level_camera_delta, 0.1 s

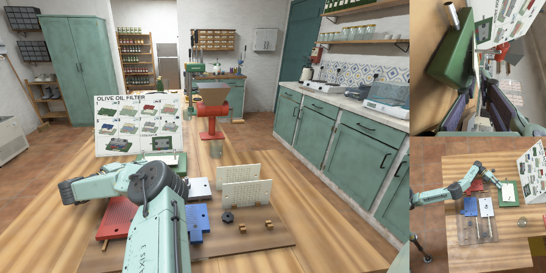R -240 434 645, 64 15 75, 7 -99 14, 13. Base. Camera 1368, 0 43 90, 100 0 0

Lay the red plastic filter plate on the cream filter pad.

R493491483500500502500 B500500500
